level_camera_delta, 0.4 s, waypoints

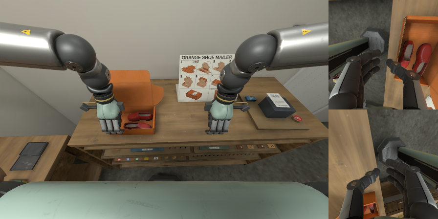R 205 422 222, 0 98 -21, 0 -21 -98, 14, tips 0 -17 145, 23 14 147, 0 15 147, -23 15 146. L -201 422 224, -1 98 -21, 0 21 98, 13, tips 0 16 145, 23 -15 147, 0 -15 147, -23 -15 147. Base. Head 0 53. Camera 595, 0 80 60, 100 0 0

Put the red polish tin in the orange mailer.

R499500500500500500499t500499499m500500500r500499500 L500500500500500500501t500500500i500500500m500501500r500500500 B499381502
